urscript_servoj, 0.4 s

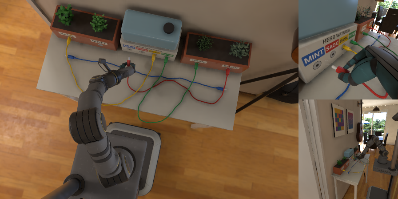R joints -30 29 -5 125 89 -42 17, 498 58 70, 59 12 -79, 22 -98 2, 5, tips 15 26 104, 13 50 105, 6 37 55. Torso joints 580. Base. Camera 211 -80 1138, 14 1 -99, 21 -98 2
servoj([-0.5211, 0.5060, -0.0943, 2.1811, 1.5465, -0.7373, 0.2931])
rq_move(240)
set_thumb([0.015, 0.026, 0.104])
set_index([0.013, 0.050, 0.105])
set_middle([0.006, 0.037, 0.055])
set_torso([0.580])
set_base([0.000, 0.000, 0.0000])

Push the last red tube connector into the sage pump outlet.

servoj([-0.4498, 0.6230, -0.1070, 2.0322, 1.7179, -0.7710, 0.2415])
rq_move(255)
set_thumb([0.015, 0.031, 0.103])
set_index([0.013, 0.046, 0.104])
set_middle([0.006, 0.037, 0.054])
set_base([0.000, 0.000, -0.0001])
